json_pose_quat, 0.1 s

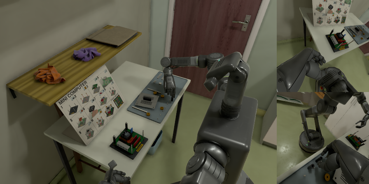R 375 -422 62, -13 -8 -99, -50 86 0, 11, tips 15 28 124, 15 65 125, 6 43 74, -10 40 66, -22 39 60. L 332 254 95, -42 -66 -63, -90 23 37, 20, tips 15 -29 124, 21 -64 125, 4 -64 125, -12 -65 122, -27 -67 109. Base. Camera 43 653 990, 37 -67 -64, -87 -49 0
{"right": {"position": [0.375, -0.422, 0.062], "rotation": [0.071, 0.260, -0.963, 0.020], "gripper": 0.011, "thumb": [0.015, 0.028, 0.124], "index": [0.015, 0.065, 0.125], "middle": [0.006, 0.043, 0.074], "ring": [-0.010, 0.040, 0.066], "little": [-0.022, 0.039, 0.060]}, "left": {"position": [0.332, 0.254, 0.095], "rotation": [0.419, 0.613, -0.661, 0.107], "gripper": 0.020, "thumb": [0.015, -0.029, 0.124], "index": [0.021, -0.064, 0.125], "middle": [0.004, -0.064, 0.125], "ring": [-0.012, -0.065, 0.122], "little": [-0.027, -0.067, 0.109]}, "base": [0.000, 0.000, 0.000]}

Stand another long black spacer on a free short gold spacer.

{"right": {"position": [0.375, -0.422, 0.048], "rotation": [0.070, 0.260, -0.963, 0.021], "thumb": [0.016, 0.028, 0.124], "middle": [0.006, 0.044, 0.074], "little": [-0.021, 0.039, 0.059]}, "left": {"rotation": [0.420, 0.613, -0.661, 0.108], "index": [0.021, -0.064, 0.126]}}
